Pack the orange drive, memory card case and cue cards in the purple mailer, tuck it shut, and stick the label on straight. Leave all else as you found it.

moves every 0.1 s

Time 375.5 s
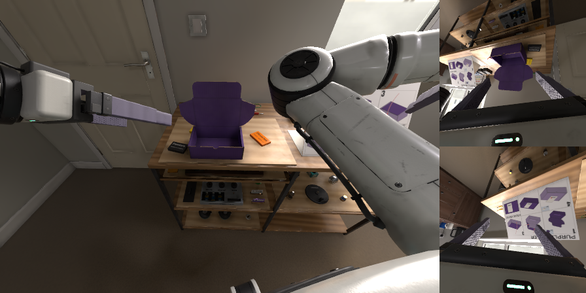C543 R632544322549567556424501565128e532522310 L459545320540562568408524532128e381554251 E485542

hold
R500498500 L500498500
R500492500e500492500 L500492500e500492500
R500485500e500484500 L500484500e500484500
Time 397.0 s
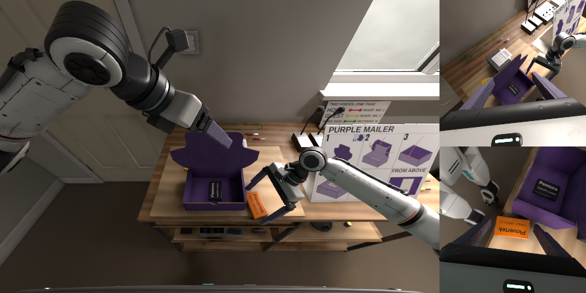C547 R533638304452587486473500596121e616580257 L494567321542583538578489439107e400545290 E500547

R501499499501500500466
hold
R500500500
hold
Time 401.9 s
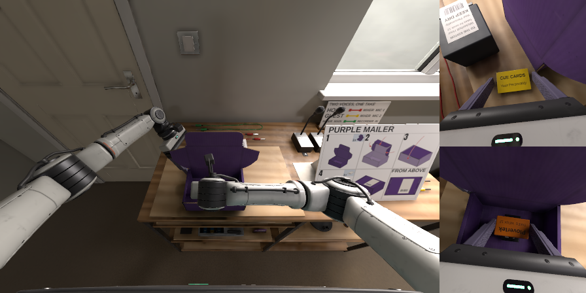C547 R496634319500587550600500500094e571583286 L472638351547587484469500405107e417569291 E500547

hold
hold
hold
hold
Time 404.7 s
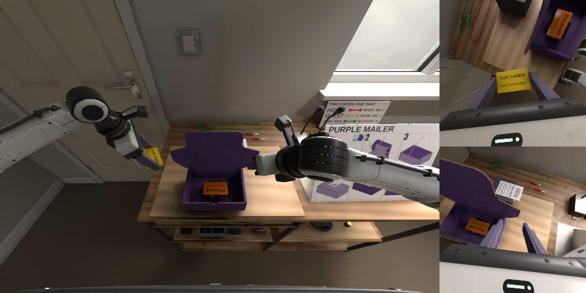C547 R533602324487582555598503518057e614563274 L439607335513596523551514415089e378555267 E500547

R547487513501497499500 L519494452499477499500
R547485514500497499500 L530498457499478498500
R547484516500498499500 L540502466499479497500
R545483516501498499500 L547506474500479496500
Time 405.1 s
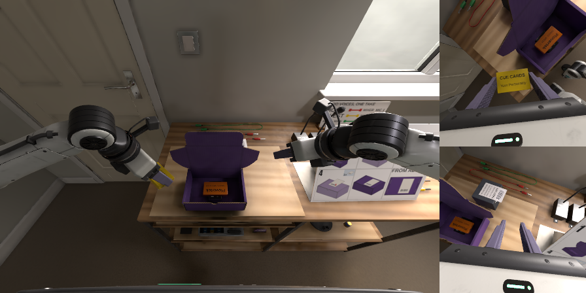C547 R556595331485582555597502523040e629552258 L453606316506596527579512440089e379557268 E500547

R538484513500497499500 L551509484502480495500
R530486510500498498500 L553509492503481495500
R517492506 L554511500504482494500
L553513506505482494500e549515527
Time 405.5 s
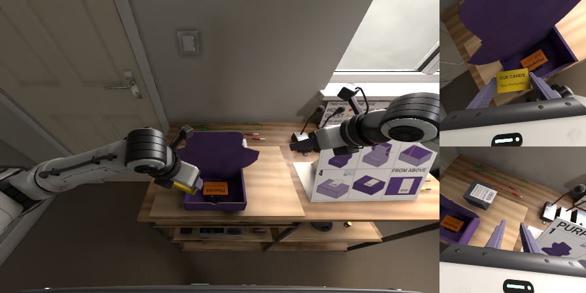C547 R567590335485582555597500526040e633546250 L476611313504594534594508466089e398568282 E500547

R500500500500500500500 L552514511507481493500e548508524
L549513514509481493500e548511517
R500501500 L537512511510482493500e541515507
L523510507509483494500e529514501
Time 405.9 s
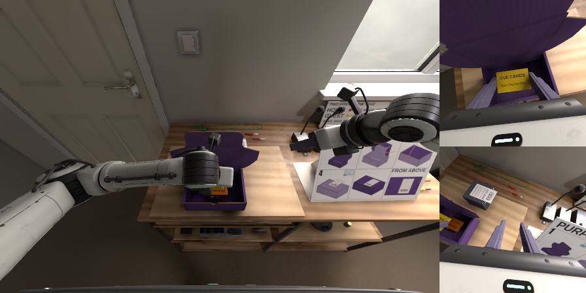C547 R566590335485582555597500526040e633546250 L493616318502589545600503491089e419573289 E500547

L511506503506490496500
hold
hold
hold
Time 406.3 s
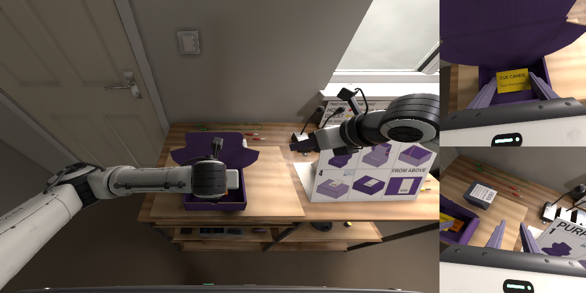C547 R566590335485582555597500526040e633546250 L496617318501587550600500500089e422575289 E500547

L499511501
L499522502500499501500
L499525502
L500521502
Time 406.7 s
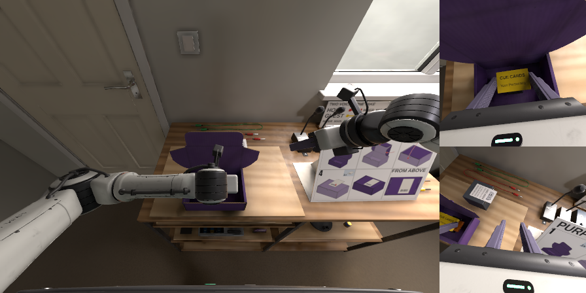C547 R566590335485582555597500526040e633546250 L496626319499587550600501501089e422578287 E500547

L500517501
L499512501500500500523
L500506501
L500502500
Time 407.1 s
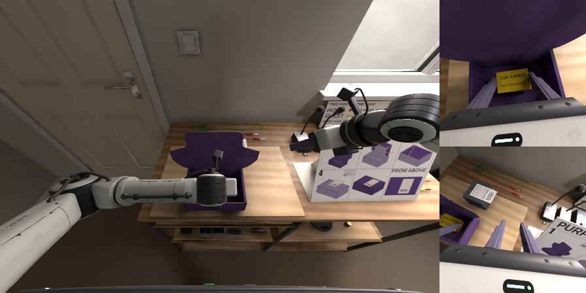C547 R566590335485582555597500526040e633546250 L496630320499587550600501501101e421580286 E500547

hold
hold
hold
L500497499
L500482496
